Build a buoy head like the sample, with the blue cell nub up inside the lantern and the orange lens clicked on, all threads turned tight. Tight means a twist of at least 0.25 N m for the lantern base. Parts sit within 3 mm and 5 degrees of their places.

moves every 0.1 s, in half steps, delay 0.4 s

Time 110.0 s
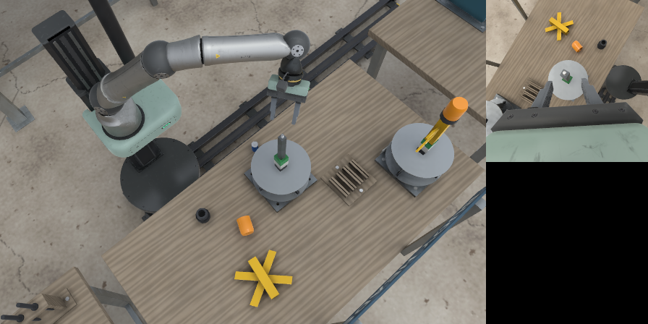C567 R511769396486588455405500531055e429723420

R491518437511534492500
R493520434511534490500
R492520432510534488500
R492518432510534488500
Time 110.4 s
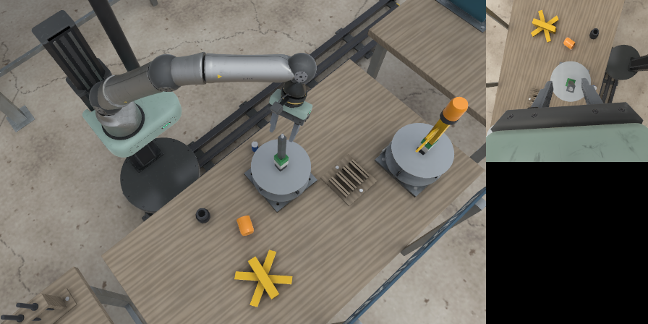C567 R509770384480593469416500555055e432728413

R492518432508534487500
R493520434508534487500
R493520434508534487500
R495524434506532487500
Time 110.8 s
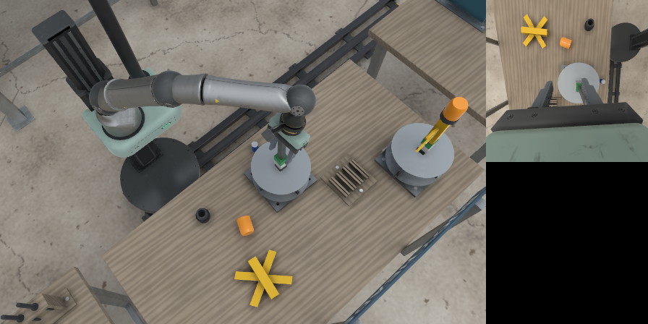C567 R508774369480596482434500575055e433734404

R492528441504532485500
R488536447504534485500
R487544453504534483500
R488550457504534483500
